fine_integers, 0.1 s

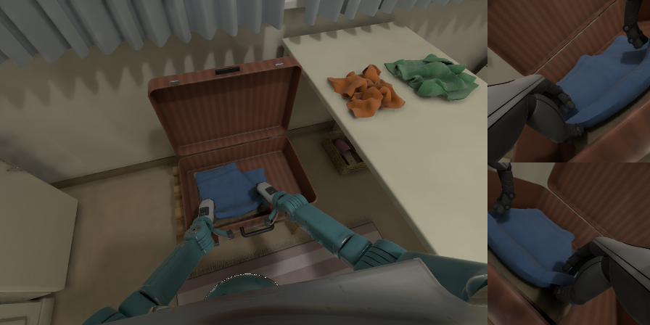R 473 -129 472, 9 17 -98, 96 26 13, 31, tips 15 24 125, 21 70 125, 4 70 126. L 446 63 471, 14 -9 -99, -99 -3 -13, 31, tips 15 -24 124, 21 -70 126, 4 -70 125. Base. Head -10 58. Camera 175 -12 1254, 52 -9 -85, -17 -99 0
47293,-12919,47213,-18635,-24725,-2923,3103,1489,2372,12450,2099,6962,12526,375,6988,12552,44576,6290,47149,-22210,21609,-2489,3112,1477,-2380,12445,2091,-6985,12553,399,-6998,12538,0,0,0,-1728,10123

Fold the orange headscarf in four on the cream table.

47078,-12983,48863,-18634,-24723,-2924,3315,1489,2222,12451,2099,7112,12526,375,7138,12552,44428,6317,48900,-22254,21558,-2489,3324,1477,-2230,12445,2091,-7136,12553,399,-7148,12538,4,1,3,-1730,10108
